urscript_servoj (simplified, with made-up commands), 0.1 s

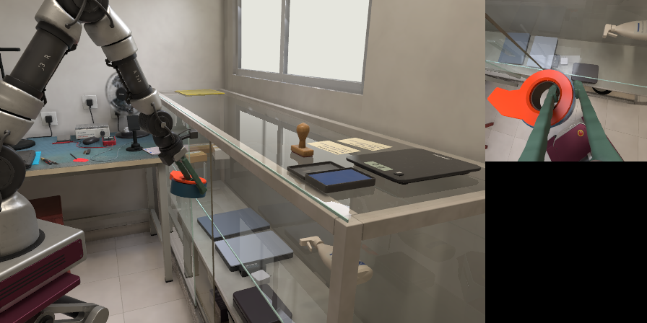R joints 24 27 2 128 6 -7 -6, 524 -204 498, 47 -20 -86, -39 -92 0, 31. Torso joints 122. Camera -399 -757 902, 88 38 -29, 40 -92 0
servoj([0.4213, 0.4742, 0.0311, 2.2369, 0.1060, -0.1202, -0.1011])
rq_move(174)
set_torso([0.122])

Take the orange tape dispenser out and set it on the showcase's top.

servoj([0.3936, 0.3516, 0.0149, 2.2066, 0.1111, 0.0349, -0.1089])
rq_move(199)
